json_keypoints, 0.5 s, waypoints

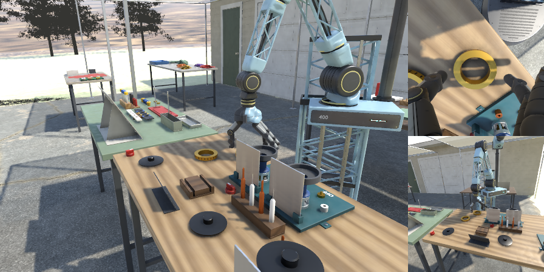R 310 -356 916, 0 2 -100, 0 100 2, 118, tips 0 -72 176, 30 123 159, 0 69 178, -30 124 157. Base. Camera 1430 -121 1362, -88 -34 -33, -36 93 -3
{"arm": {"points": [310.3, -357.8, 1036.0, 310.4, -424.5, 914.7, 309.9, -286.6, 917.3], "thumb": [0.0, -71.8, 176.1], "index": [30.3, 123.1, 158.5], "middle": [0.0, 69.4, 178.0], "ring": [-30.3, 124.5, 156.8]}, "base": [0.0, 0.0, 0.000]}

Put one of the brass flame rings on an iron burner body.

{"arm": {"points": [309.6, -358.7, 1008.3, 309.5, -422.1, 887.0, 309.4, -290.8, 889.6], "thumb": [0.0, -70.3, 175.0], "index": [30.3, 124.7, 157.5], "middle": [0.0, 66.9, 177.9], "ring": [-30.3, 125.5, 156.8]}, "base": [-0.1, 0.0, 0.000]}
